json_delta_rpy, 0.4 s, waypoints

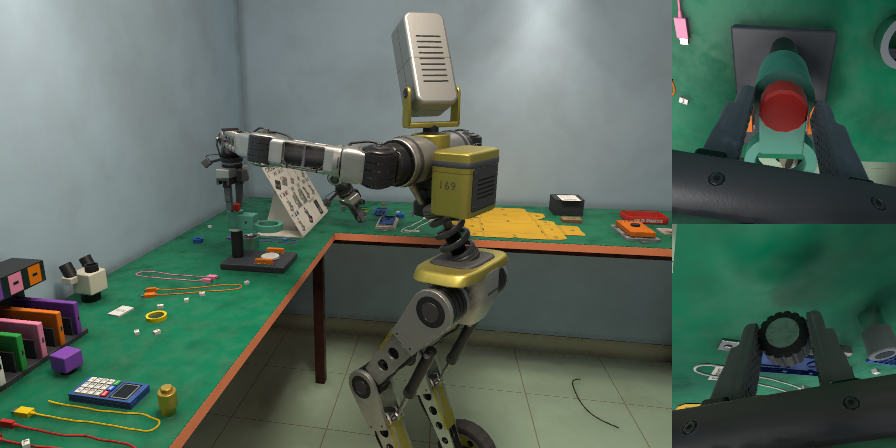R 554 -330 45, -17 -47 -87, 94 -34 0, 36. L 596 243 194, 0 0 -100, 33 -94 0, 45. Base. Camera -670 1166 540, 65 -72 -26, -74 -67 -1

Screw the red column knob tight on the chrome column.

{"right": {"position": {"x": 0.0, "y": 0.0, "z": -0.3}, "rotation": {"roll": 0.1, "pitch": 0.1, "yaw": 0.1}, "grip": 0.01}, "left": {"position": {"x": 0.1, "y": -0.1, "z": -0.5}, "rotation": {"roll": 0.0, "pitch": 0.0, "yaw": 54.5}}, "base": {"forward": 0.1, "left": 0.0, "turn_left": 0.0}}
